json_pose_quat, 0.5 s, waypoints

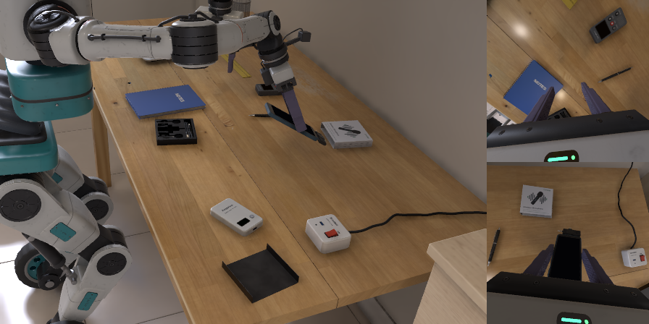R 599 -312 133, 37 -18 -91, -27 -96 9, 71. L 516 46 133, 0 0 -100, 82 -57 0, 68. Base. Camera -45 -1381 817, 35 75 -55, 92 -38 7
{"right": {"position": [0.599, -0.312, 0.133], "rotation": [0.070, 0.970, -0.126, 0.198], "gripper": 0.071}, "left": {"position": [0.516, 0.046, 0.133], "rotation": [0.002, -0.887, -0.463, -0.001], "gripper": 0.068}, "base": [0.000, 0.000, 0.000]}

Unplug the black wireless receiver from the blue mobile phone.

{"right": {"position": [0.520, -0.189, 0.126], "rotation": [-0.144, 0.930, 0.240, 0.239], "gripper": 0.064}, "left": {"position": [0.516, -0.007, 0.128], "rotation": [0.000, -0.875, -0.484, 0.000]}}
